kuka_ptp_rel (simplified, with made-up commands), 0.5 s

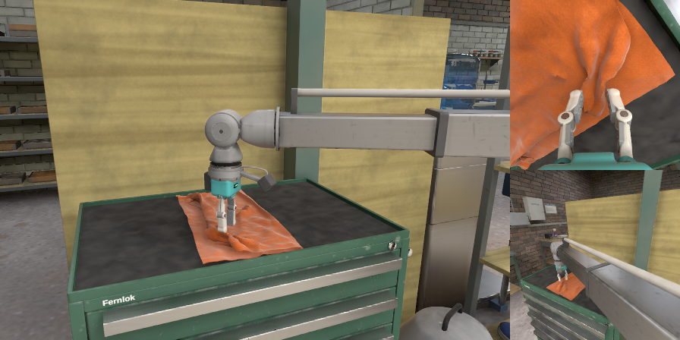R joints -49 251 255 0 -90 17, 692 749 1004, 0 0 -100, -53 85 0, 26. Torso joints 700. Camera 56 1113 1306, 80 -55 -25, -56 -83 0

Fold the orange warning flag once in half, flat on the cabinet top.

PTP_REL {A1 -0.26, A2 2.7, A3 2.7, A4 0.01, A5 0.00, A6 0.26}
GRIP(23.1)
SET_torso({t1 -0.8})
